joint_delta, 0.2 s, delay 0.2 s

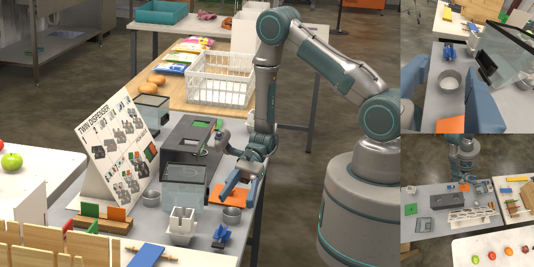R joints 18 58 125 86 65 -4, 443 104 68, 19 89 -42, 98 -21 -1, 72. Torso joints 203. Base. Camera -29 1536 888, 34 -86 -38, -92 -38 4

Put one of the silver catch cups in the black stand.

R495529488519505476500 B500500500
